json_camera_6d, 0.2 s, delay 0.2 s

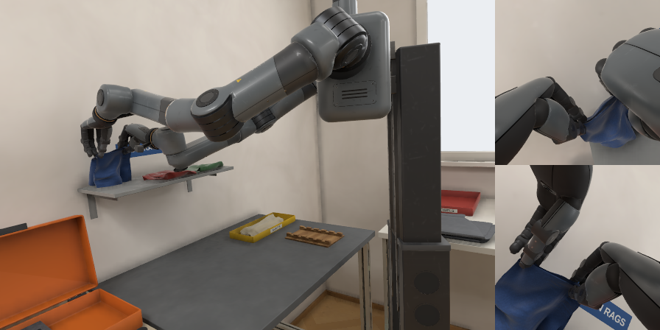R -402 -54 1098, -62 55 57, -51 -83 25, 0, tips 17 38 123, 24 55 126, 6 54 125, -13 48 121. L -453 -41 1031, -17 91 39, 75 37 -54, 0, tips 15 -37 124, 24 -51 125, 6 -52 125, -13 -48 121. Base. Camera 502, -8 -99 -13
{"right": {"position": [-0.402, -0.054, 1.098], "rotation": [-0.603, 0.135, -0.786, -0.507, -0.826, 0.247], "gripper": 0.000, "thumb": [0.017, 0.038, 0.123], "index": [0.024, 0.055, 0.126], "middle": [0.006, 0.054, 0.125], "ring": [-0.013, 0.048, 0.121]}, "left": {"position": [-0.453, -0.041, 1.031], "rotation": [0.638, -0.200, 0.744, 0.751, 0.375, -0.543], "gripper": 0.000, "thumb": [0.015, -0.037, 0.124], "index": [0.024, -0.051, 0.125], "middle": [0.006, -0.052, 0.125], "ring": [-0.013, -0.048, 0.121]}, "base": [0.000, 0.000, 0.000]}

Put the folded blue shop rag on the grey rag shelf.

{"right": {"position": [-0.380, -0.035, 1.083], "rotation": [-0.602, 0.136, -0.787, -0.499, -0.834, 0.237], "gripper": 0.000, "thumb": [0.021, 0.068, 0.109], "index": [0.023, 0.035, 0.116], "middle": [0.006, 0.044, 0.120], "ring": [-0.013, 0.048, 0.121]}, "left": {"position": [-0.430, -0.022, 1.016], "rotation": [0.638, -0.201, 0.743, 0.747, 0.393, -0.536], "gripper": 0.000, "thumb": [0.021, -0.070, 0.108], "index": [0.022, -0.032, 0.116], "middle": [0.006, -0.042, 0.119], "ring": [-0.012, -0.048, 0.121]}, "base": [0.000, 0.000, 0.000]}
